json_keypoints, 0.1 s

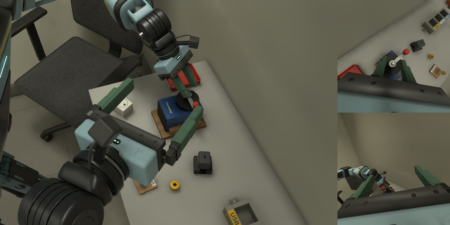R 438 -102 496, 57 82 -7, 82 -56 12, 110. L 542 209 152, 48 -34 -81, -57 -82 1, 37. Base. Camera 417 -403 884, 7 58 -81, 100 -6 4
{"right": {"points": [370.0, -201.0, 504.3, 384.5, -66.2, 488.5, 491.4, -138.7, 503.9]}, "left": {"points": [484.5, 249.3, 248.5, 526.2, 185.1, 151.8, 558.7, 232.3, 151.4]}, "base": [0.0, 0.0, 0.000]}

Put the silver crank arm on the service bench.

{"right": {"points": [370.0, -201.0, 504.3, 384.6, -66.2, 488.6, 491.4, -138.6, 503.9]}, "left": {"points": [484.6, 249.4, 236.5, 526.2, 185.1, 139.8, 558.8, 232.3, 139.4]}, "base": [-0.1, 0.1, 0.000]}
